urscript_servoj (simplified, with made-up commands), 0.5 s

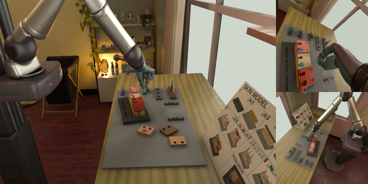R joints 14 50 28 103 57 15 -114, 534 180 164, 3 4 -100, 47 88 5, 2, tips 15 39 124, 24 54 125, 6 57 125, -10 43 56, -22 42 51. Torso joints 857. Base. Camera 516 -834 615, -1 90 -43, 100 -1 -4
servoj([0.2382, 0.8729, 0.4931, 1.8033, 0.9894, 0.2693, -1.9936])
rq_move(251)
set_thumb([0.015, 0.039, 0.124])
set_index([0.024, 0.054, 0.125])
set_middle([0.006, 0.057, 0.125])
set_ring([-0.010, 0.043, 0.056])
set_little([-0.022, 0.042, 0.051])
set_torso([0.857])
set_base([0.000, 0.000, 0.0000])

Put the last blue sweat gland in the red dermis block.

servoj([0.4255, 0.8506, 0.4853, 1.9003, 0.8745, 0.4233, -2.1437])
rq_move(255)
set_thumb([0.016, 0.051, 0.120])
set_index([0.023, 0.048, 0.123])
set_middle([0.006, 0.050, 0.122])
set_little([-0.021, 0.042, 0.051])
